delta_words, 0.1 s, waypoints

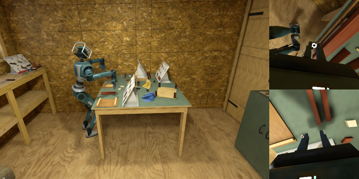R -282 729 1844, 0 100 0, 9 0 100, 38. L -562 707 2543, 0 100 0, 91 0 42, 16. Base. Camera 839, -1 38 92, 100 2 0

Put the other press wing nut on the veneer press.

R right 18 down 18 near 40 tipaway 0 L right 0 close 16 B500500500
